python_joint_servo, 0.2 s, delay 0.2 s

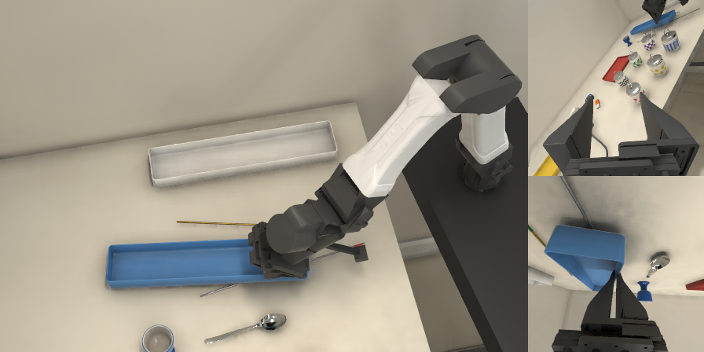R joints 12 16 126 0 107 21, 462 -246 40, 63 -15 -76, 25 97 1, 4. L joints -57 5 142 66 17 22, 274 324 182, 72 -65 -24, -65 -53 -54, 75. Camera 638 286 1329, -15 -48 -86, -95 31 -1
right.servo_j([0.216, 0.279, 2.204, 0.005, 1.860, 0.369])
right.gripper.move(0.004)
left.servo_j([-1.003, 0.090, 2.477, 1.146, 0.293, 0.390])
left.gripper.move(0.075)

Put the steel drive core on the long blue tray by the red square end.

right.servo_j([0.116, 0.276, 2.216, -0.043, 1.699, 0.174])
right.gripper.move(0.000)
